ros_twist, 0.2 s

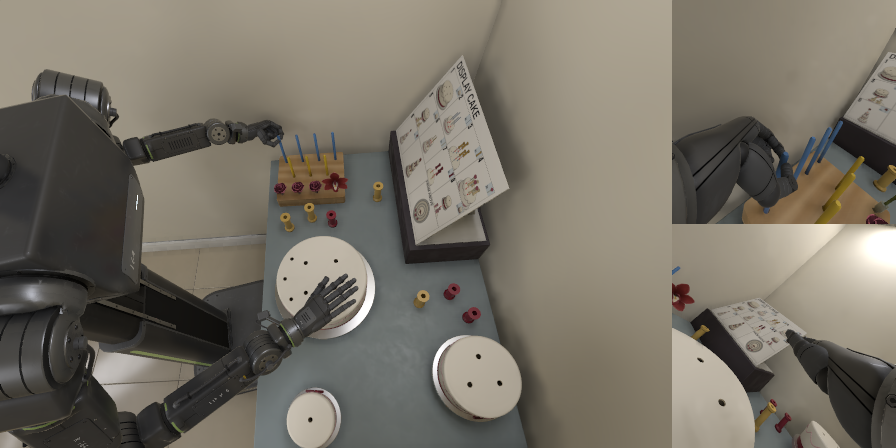R 433 -135 174, 65 24 -72, 65 32 69, 24, tips 47 87 62, 22 121 81, 4 125 90, -15 122 82, -33 103 71. L 382 422 151, 67 -47 -58, -58 -82 0, 0, tips 14 -29 90, 16 -46 92, 6 -37 56, -8 -34 51, -17 -32 46. Base. Camera 446 -340 953, 4 46 -89, 97 -23 -7

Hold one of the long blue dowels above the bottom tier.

right_twist: {linear: {x: 0.000, y: 0.000, z: 0.000}, angular: {x: 0.00, y: 0.00, z: 0.00}}
right_gripper: {position: 0.025}
right_thumb: {thumb_x: 0.000, thumb_y: 0.000, thumb_z: 0.000}
right_index: {index_x: 0.000, index_y: 0.000, index_z: 0.000}
right_middle: {middle_x: 0.000, middle_y: 0.000, middle_z: 0.000}
right_ring: {ring_x: 0.000, ring_y: 0.000, ring_z: 0.000}
right_little: {little_x: 0.000, little_y: 0.000, little_z: 0.000}
left_twist: {linear: {x: 0.000, y: -0.002, z: 0.007}, angular: {x: 0.00, y: 0.00, z: 0.00}}
left_gripper: {position: 0.000}
left_thumb: {thumb_x: 0.000, thumb_y: 0.000, thumb_z: 0.000}
left_index: {index_x: 0.000, index_y: 0.000, index_z: 0.000}
left_middle: {middle_x: 0.000, middle_y: 0.000, middle_z: 0.000}
left_ring: {ring_x: 0.000, ring_y: 0.000, ring_z: 0.000}
left_little: {little_x: 0.000, little_y: 0.000, little_z: 0.000}
cmd_vel: {linear: {x: 0.000, y: 0.000}, angular: {z: 0.00}}
